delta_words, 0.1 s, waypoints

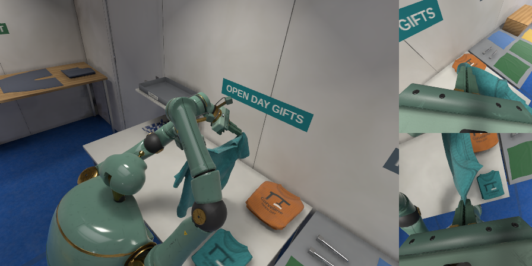R 11 522 628, 23 95 21, 64 1 -77, 3. L 189 523 789, 81 58 3, -13 23 -96, 2. Base. Camera 997, 3 56 83, 100 -5 0

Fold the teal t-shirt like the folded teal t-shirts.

R left 1 away 1 tipaway 0 close 3 L left 1 away 1 tipaway 0 open 1 B500480500
